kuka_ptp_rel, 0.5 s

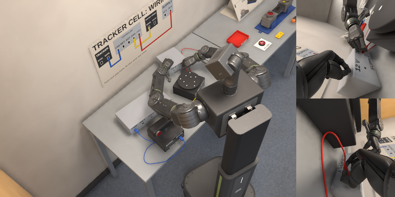R joints 58 24 -75 41 133 -45 -130, 660 -127 37, 54 23 -81, -15 97 17, 2, tips 13 28 91, 16 48 92, 5 38 52, -9 36 47, -18 35 43. L joints 54 12 -65 50 109 -20 -85, 686 -26 92, 54 -27 -80, -26 85 -46, 0, tips 8 -40 102, 18 -38 104, 5 -37 57, -9 -35 50, -18 -34 46. Torso joints 831. Base. Camera -614 643 1663, 57 -21 -79, -47 -88 -11

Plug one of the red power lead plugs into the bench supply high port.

R: PTP_REL {A1 0.12, A2 -0.48, A3 0.19, A4 -1.08, A5 0.05, A6 -0.35, A7 -0.23}
R: GRIP(0.0)
R: SET_thumb({thumb_x 1.5, thumb_y 3.7, thumb_z -3.0})
R: SET_index({index_x 1.2, index_y -3.4, index_z -2.9})
L: PTP_REL {A1 0.01, A2 0.05, A3 -0.09, A4 0.12, A5 -0.06, A6 0.08, A7 0.14}
